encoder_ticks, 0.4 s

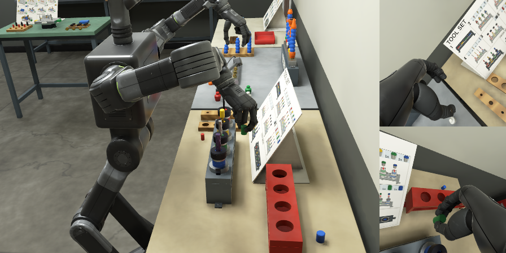R joints 117 29 -110 128 76 -95 130, 383 -124 243, 1 0 -100, 82 -57 1, 11, tips 15 32 124, 23 55 125, 7 59 125, -10 43 56, -22 42 51. L joints 143 100 -109 113 98 -87 -3, 333 450 341, 0 0 -100, -94 34 0, 57, tips 15 -11 124, 24 -83 126, 6 -83 125, -10 -40 66, -22 -40 59. Torso joints 379. Base. Camera 410 -1243 832, -16 87 -46, 99 14 -7
3378,2382,798,3503,2910,965,3529,11,15,32,124,23,55,125,7,59,125,-10,43,56,-22,42,51,3670,3183,812,3332,3164,1060,2015,57,15,-11,124,24,-83,126,6,-83,125,-10,-40,66,-22,-40,59,379,0,0,2048

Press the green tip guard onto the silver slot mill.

3472,2209,873,3492,3135,927,3706,0,16,44,120,22,48,122,6,53,122,-11,43,56,-21,41,51,3671,3181,813,3333,3165,1059,2017,57,15,-11,124,24,-83,126,6,-83,125,-10,-40,66,-22,-40,59,379,0,0,2048
